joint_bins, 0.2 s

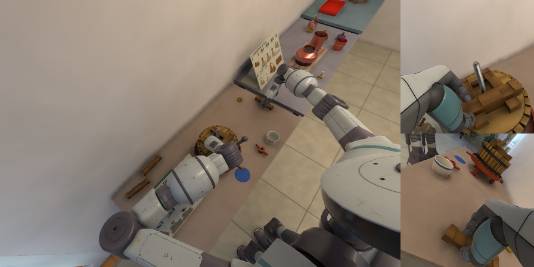R joints 67 49 -34 33 93 -93 -123, 674 -658 31, 8 0 -100, -5 100 0, 24, tips 22 35 153, 30 80 154, 6 80 155. L joints 95 35 -91 132 34 -90 109, 556 -39 246, 4 -22 -97, -99 -14 0, 24, tips 21 -36 153, 29 -80 154, 5 -80 154. Torso joints 492. Base. Camera 244 264 1104, 44 -30 -85, -64 -77 -6

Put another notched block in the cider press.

121 133 133 143 132 131 142 19 129 132 126 128 125 127 128 126 127 128 128 128 128 128 128 128 22 127 147 135 128 115 132 127 120 131 128 128 128 128
